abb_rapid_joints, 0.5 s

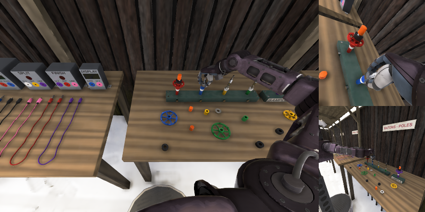R joints 65 77 -70 89 88 -48 -7, 514 -397 117, 1 0 -100, 96 28 1, 22, tips 12 20 104, 19 53 105, 5 57 105, -9 36 47, -18 35 42. Torso joints 694. Base. Camera 122 -28 559, 58 -20 -79, -33 -95 0
MoveAbsJ [64.5,76.5,-70.2,88.6,88.2,-47.7,-7.0], vmax, fine, tool0;
g_MoveTo 21.8;
Set_thumb [11.9,20.4,103.8];
Set_index [19.3,52.9,105.1];
Set_middle [4.7,56.7,105.0];
Set_ring [-8.6,35.7,46.6];
Set_little [-18.2,35.2,42.3];
Set_torso [694.4];
Set_base [0.0,0.0,0.0];

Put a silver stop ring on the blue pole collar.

MoveAbsJ [64.0,76.2,-70.2,87.9,88.2,-47.1,-7.4], vmax, fine, tool0;
g_MoveTo 7.2;
Set_thumb [12.8,36.4,99.2];
Set_index [18.3,46.9,103.4];
Set_middle [4.7,46.7,101.0];
Set_ring [-8.7,35.9,46.3];
Set_little [-18.0,35.2,42.4];
Set_base [-0.1,-0.2,0.0];
